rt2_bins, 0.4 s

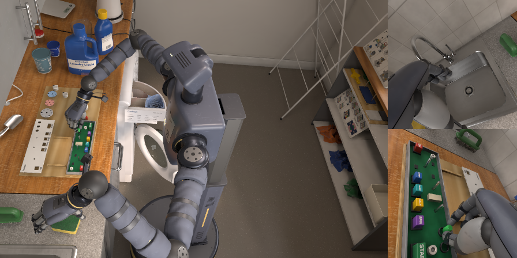R 491 -249 48, 5 10 -99, 60 79 11, 2, tips 15 35 124, 16 59 125, 7 44 72, -9 40 64, -22 40 57. L 489 388 402, 0 0 -100, -100 0 0, 96, tips 15 12 123, 21 -106 124, 4 -106 125, -13 -107 122, -28 -104 102. Base. Camera 323 920 1431, -21 -62 -76, -98 17 13

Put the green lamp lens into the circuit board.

0 126 128 125 129 126 128 254 128 128 128 128 128 128 128 128 128 128 128 128 128 128 128 128 128 128 128 128 128 0 128 128 128 128 128 128 128 128 128 128 128 128 128 128 128 128 128 128
